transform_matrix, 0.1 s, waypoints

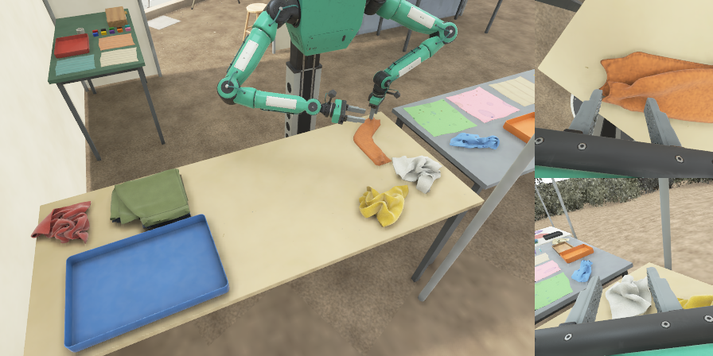R 561 -52 1072, 54 84 -8, 84 -55 -2, 55. L 283 243 826, -1 -1 -100, 58 -81 0, 52. Base. Camera 1498 -800 1870, -66 23 -72, 34 94 -2
right matrix: 0.065 0.837 0.543 0.561 0.056 -0.546 0.836 -0.052 0.996 -0.024 -0.082 1.072; gripper: 0.055
left matrix: 0.815 0.580 -0.006 0.283 0.580 -0.815 -0.006 0.243 -0.008 0.001 -1.000 0.826; gripper: 0.052
base: 0.000 0.000 0.000

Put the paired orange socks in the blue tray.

right matrix: 0.040 0.846 0.532 0.558 0.048 -0.534 0.844 -0.055 0.998 -0.008 -0.062 1.076
left matrix: 0.818 0.576 -0.002 0.284 0.576 -0.818 -0.004 0.243 -0.005 0.002 -1.000 0.827
